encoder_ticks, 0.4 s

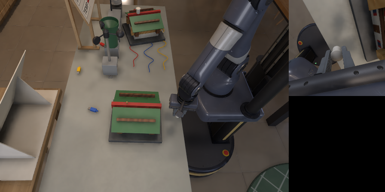R joints -37 25 125 -1 30 -44, 277 162 73, 1 -1 -100, 99 -14 1, 26. Torso joints 463. Base. Camera 485 591 839, -6 -57 -82, -100 3 5
1624,2328,3470,2033,2392,1552,26,463,0,0,2048

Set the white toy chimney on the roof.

1565,2165,3487,2038,2539,1796,0,463,0,0,2048
